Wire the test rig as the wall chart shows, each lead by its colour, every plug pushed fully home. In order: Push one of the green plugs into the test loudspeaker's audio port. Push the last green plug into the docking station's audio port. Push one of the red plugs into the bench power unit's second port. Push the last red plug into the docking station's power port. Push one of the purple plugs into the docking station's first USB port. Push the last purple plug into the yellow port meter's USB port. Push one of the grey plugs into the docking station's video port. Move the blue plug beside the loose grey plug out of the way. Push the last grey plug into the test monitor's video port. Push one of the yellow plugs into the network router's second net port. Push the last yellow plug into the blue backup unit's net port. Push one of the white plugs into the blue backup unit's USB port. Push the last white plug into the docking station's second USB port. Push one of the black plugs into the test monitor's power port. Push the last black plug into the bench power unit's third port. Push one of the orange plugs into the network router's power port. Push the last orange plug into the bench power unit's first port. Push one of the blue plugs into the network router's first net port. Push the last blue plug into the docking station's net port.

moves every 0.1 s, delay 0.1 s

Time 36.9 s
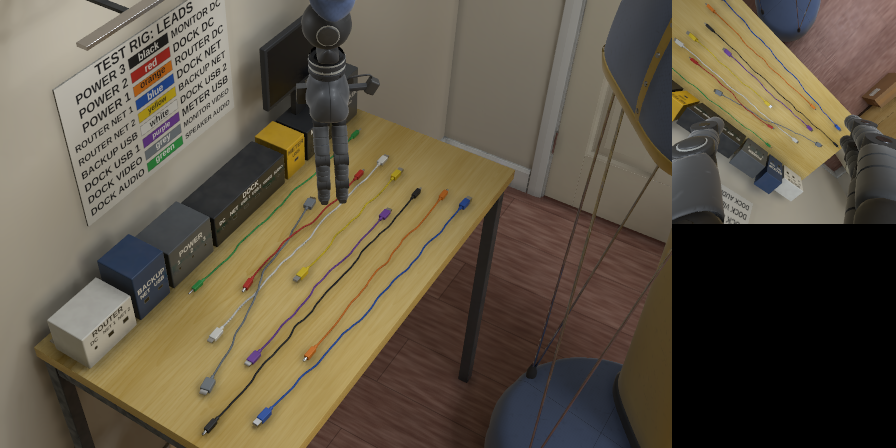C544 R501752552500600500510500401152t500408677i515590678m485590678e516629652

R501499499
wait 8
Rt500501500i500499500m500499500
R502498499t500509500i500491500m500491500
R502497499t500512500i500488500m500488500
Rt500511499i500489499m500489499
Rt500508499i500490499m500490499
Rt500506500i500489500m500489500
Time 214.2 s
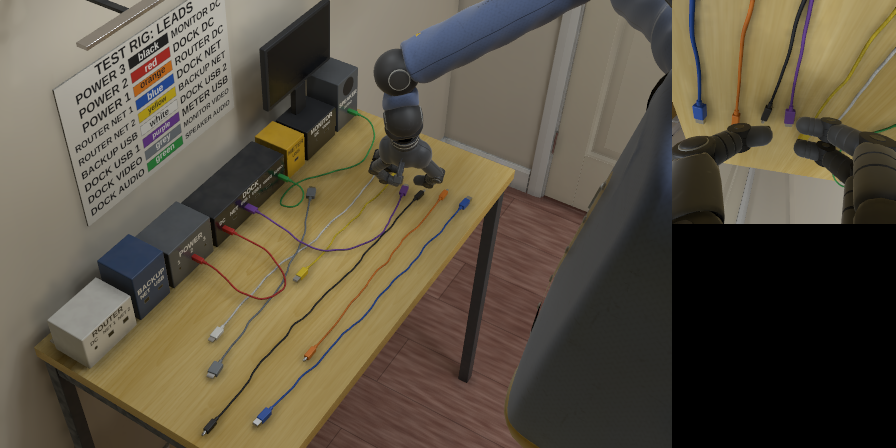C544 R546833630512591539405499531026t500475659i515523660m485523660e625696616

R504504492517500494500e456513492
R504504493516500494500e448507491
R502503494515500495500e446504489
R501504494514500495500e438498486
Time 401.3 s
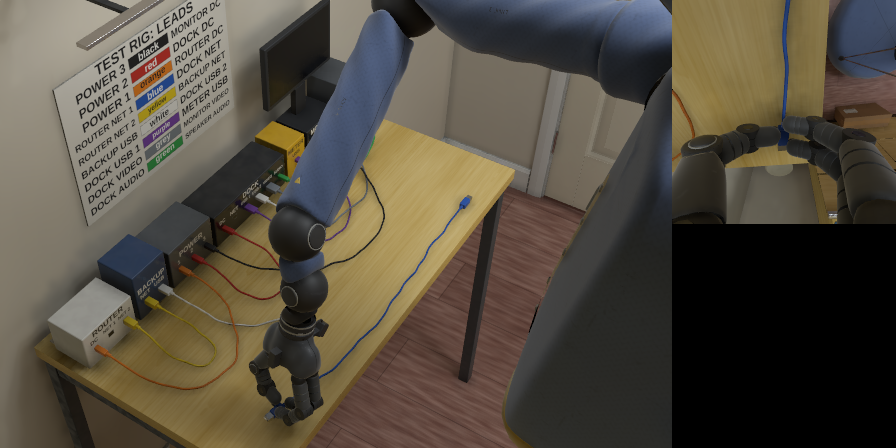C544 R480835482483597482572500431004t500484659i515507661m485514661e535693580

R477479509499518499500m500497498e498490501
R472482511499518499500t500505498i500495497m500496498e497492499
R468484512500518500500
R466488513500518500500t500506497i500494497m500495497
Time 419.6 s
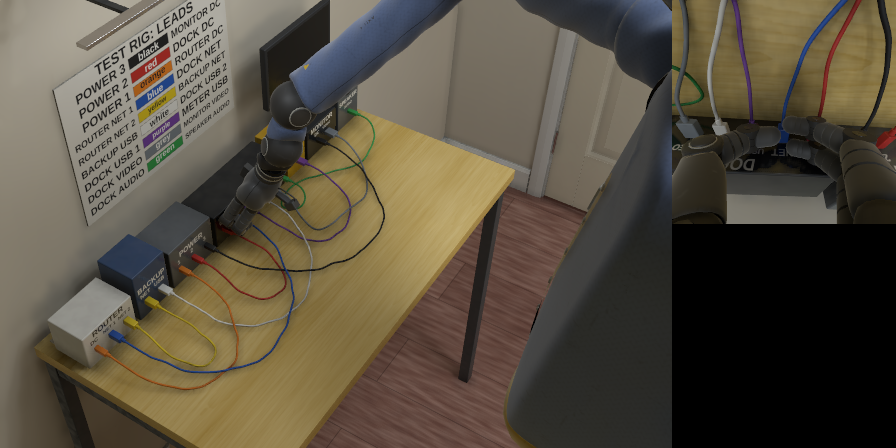C544 R456834599464590523447500415004t500484659i515507660m485514661e567684604

R495497502509499510500
R494497502507499510500
R494496503505499508500i500496500
hold
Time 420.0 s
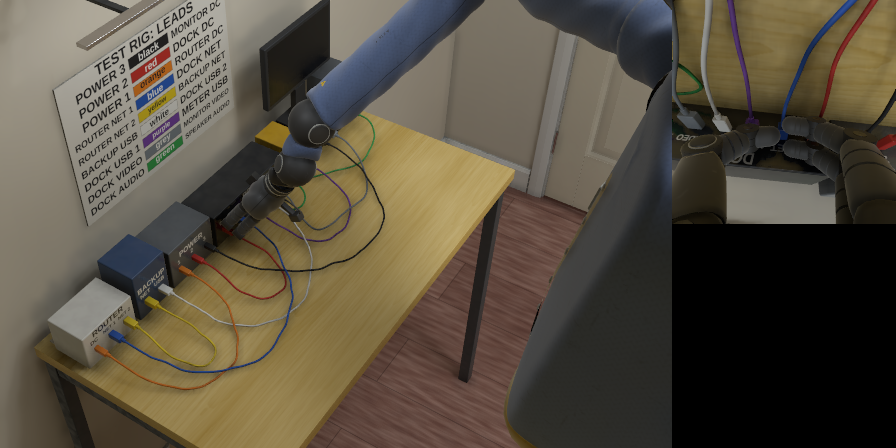C544 R455834599452581534448505415002t500484659i515507658m485510659e573689606

hold
R498497500
R501497498t500506497i500496500m500499499
R503497497t500503498i500500501m500502500
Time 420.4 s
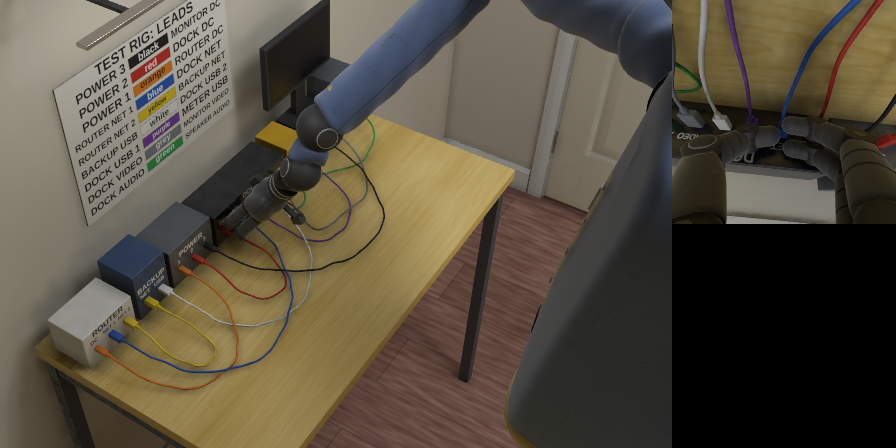C544 R455833599450579535448505415002t500484659i515507659m485510659e574690607

R504495496t500496499i500509501m500508501
R505492496t500492500i500515500m500513501
R506488496t500499500i500507500m500504501
R507477494499500497500t500493500i500510500m500508500e503486504
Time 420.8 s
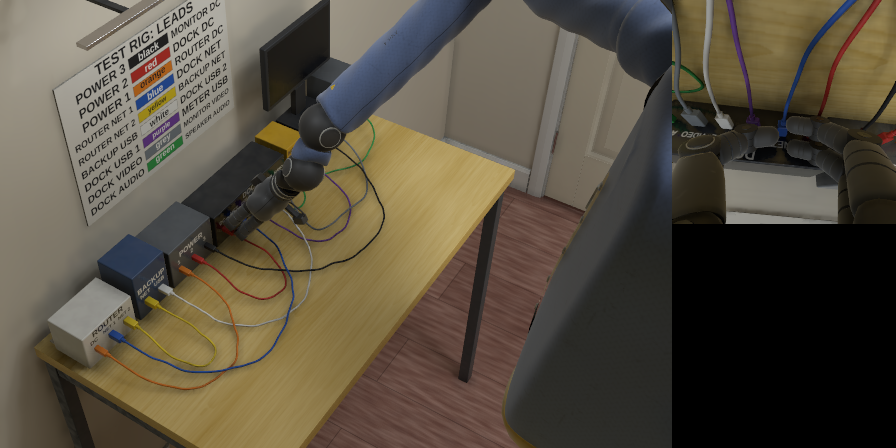C544 R457832599449579535448505415012t500481659i515514660m485517659e576689608

R509466493497501495500t500487499i500515500m500513500e504476506
R511457490496501495500t500485500i500515500m500515500e508473507
R515453489496501494500e512473508
R519452487496501493500e512471508
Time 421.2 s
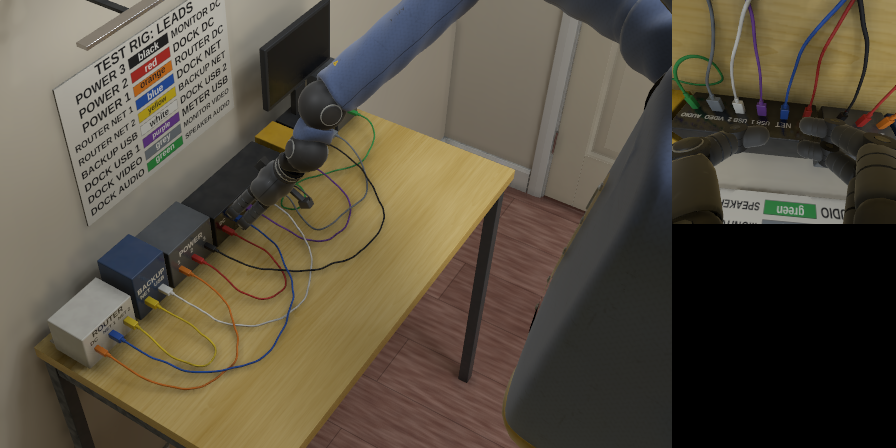C544 R461819596453582533448504415038t500469658i515530660m485530660e580679610

R523454484495501493500e511471505
R527459481495501493500e513474507
R530464479496501494500e513476504
R535471477496501494500
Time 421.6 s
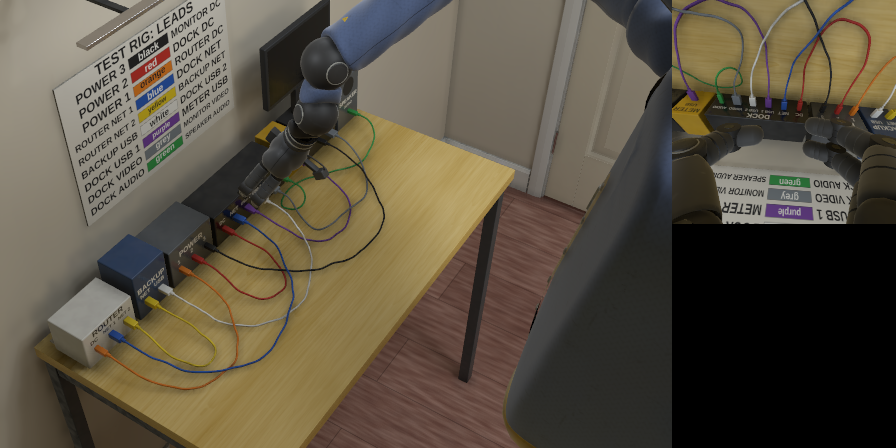C544 R471799589461588527447503415047t500464659i515534660m485534660e587667614

R538477474496501493500
R541486472496501493500
R542493471496501493500e512493503
R543498471495501493500e510495503
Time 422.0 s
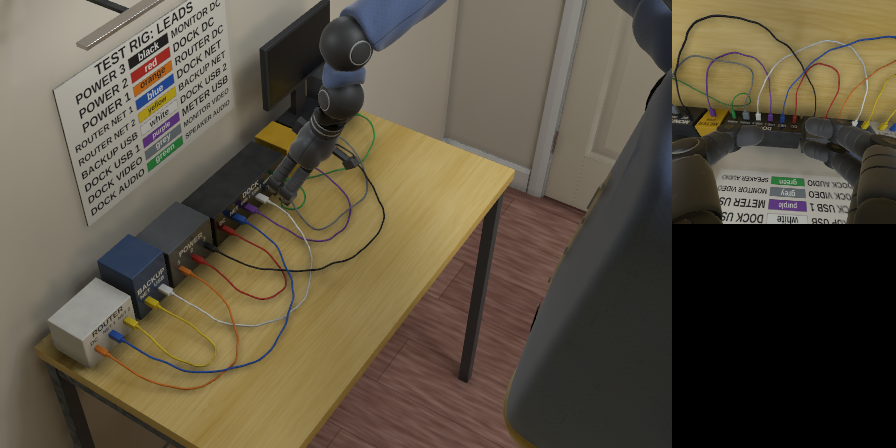C544 R487790578468592522447502415047t500464659i515534660m485534660e594660616

R543501471495501493500e510499503
R545505471496500493500e512505503
R542503472496500494500e511503503
R537506475495501494500e508504503
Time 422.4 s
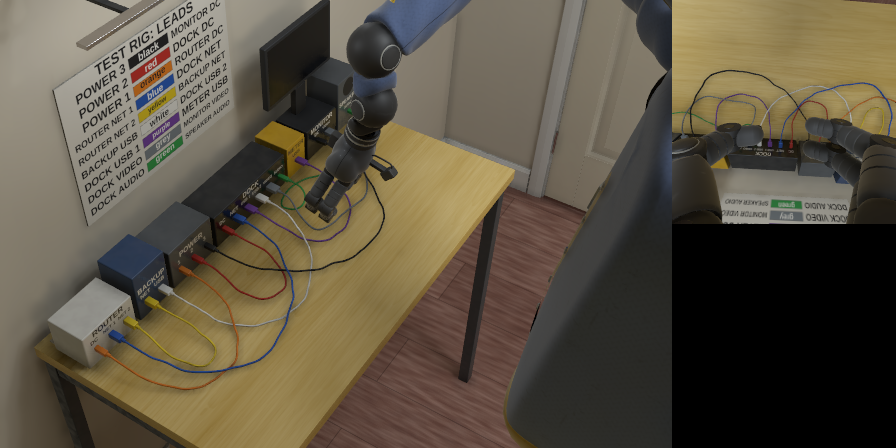C544 R506790566476596517446501416047t500464659i515534660m485534660e599659617

R529506480495501494500e505503502
R519506486496500495500e503503502
R512505490497500496500e502504502
R506502495e503504502
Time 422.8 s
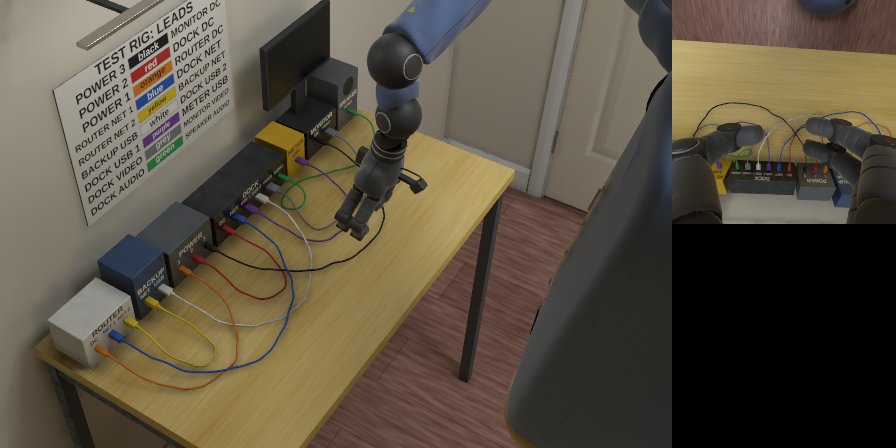C544 R519794558483598511446500416047t500464659i515534660m485534660e601660617

R502500497
R501498498500500499500
hold
hold
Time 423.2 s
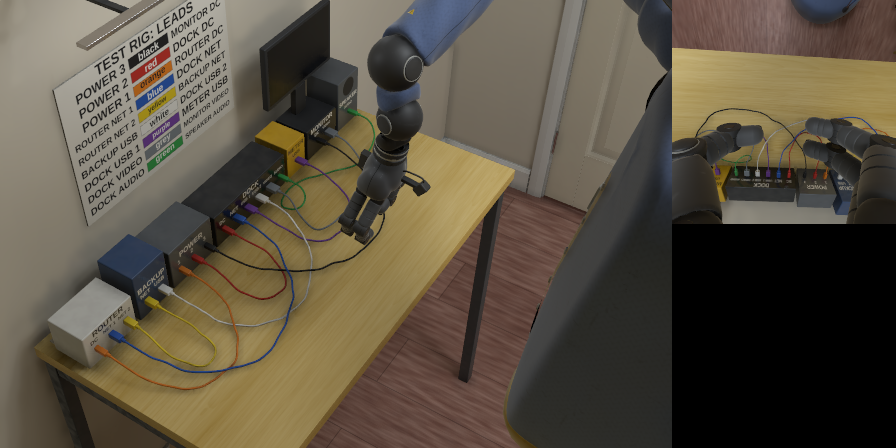C544 R521794557485598510445500416047t500464659i515534660m485534660e600661617

hold
hold
hold
hold
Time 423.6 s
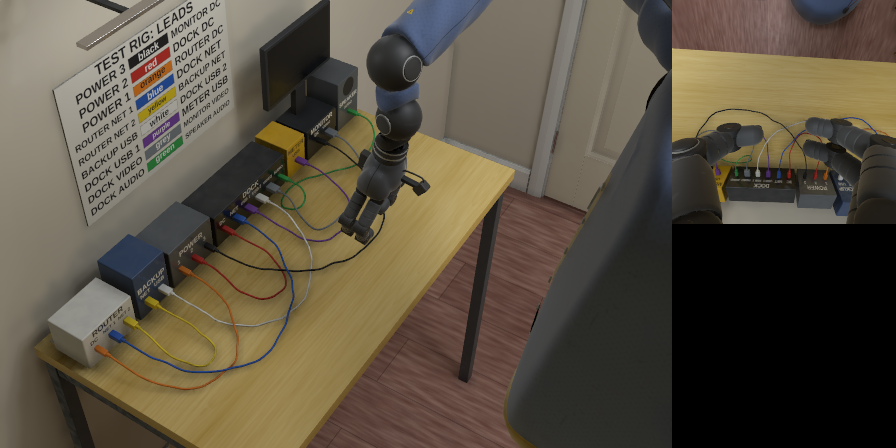C544 R521794557486598510445500416047t500464659i515534660m485534660e600661617

hold
hold
hold
hold
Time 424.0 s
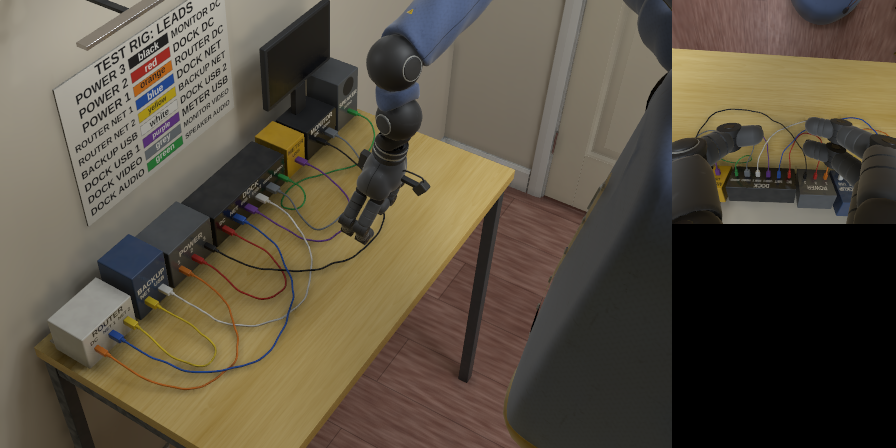C544 R521794557486598510445500416047t500464659i515534660m485534660e600661617

done
